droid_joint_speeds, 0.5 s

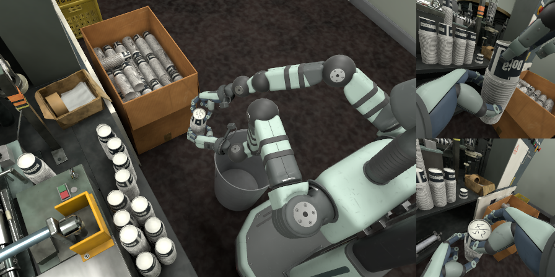R joints 116 -16 38 67 4 -9 9, 566 200 775, -17 47 -86, 94 34 0, 42, tips 13 11 104, 20 66 105, 5 66 105, -9 34 50. L joints 101 -17 11 106 76 45 152, 558 207 683, 88 -23 -42, -26 -97 -1, 52, tips 12 -7 104, 19 -73 106, 6 -70 105, -9 -36 47. Torso joints 536. Camera 28 545 1726, 40 -29 -87, -51 -86 5

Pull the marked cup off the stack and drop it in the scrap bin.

[0.14, 0.03, 0.05, 0.02, 0.03, -0.11, 0.05, 0.65, 0.000, 0.000, 0.000, 0.000, 0.000, 0.000, -0.002, 0.000, 0.002, 0.000, 0.002, -0.003, 0.00, 0.00, 0.00, 0.00, 0.00, 0.00, 0.00, 0.69, 0.001, 0.002, 0.001, 0.003, 0.008, -0.002, -0.002, 0.008, -0.001, 0.000, 0.000, 0.000, 0.000]
